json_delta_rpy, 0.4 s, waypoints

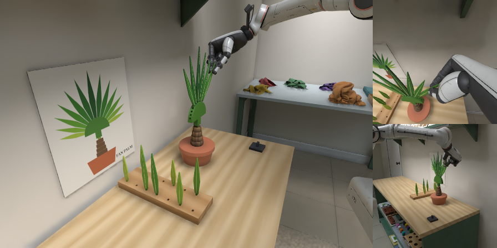R 628 -423 1160, 22 59 -78, 92 -40 -4, 0, tips 22 52 177, 24 71 178, 9 64 89, -15 61 79, -31 59 73. Base. Camera 490 480 1315, 24 -88 -40, -96 -26 -1

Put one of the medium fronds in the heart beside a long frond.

{"arm": {"position": {"x": 0.1, "y": 1.9, "z": -4.5}, "thumb": {"thumb_x": 3.9, "thumb_y": 21.8, "thumb_z": -7.8}, "index": {"index_x": 1.8, "index_y": -9.7, "index_z": -4.0}, "middle": {"middle_x": 0.0, "middle_y": -0.5, "middle_z": 0.6}, "ring": {"ring_x": 0.0, "ring_y": 0.2, "ring_z": -0.5}, "little": {"little_x": 0.9, "little_y": -0.5, "little_z": 0.5}}}
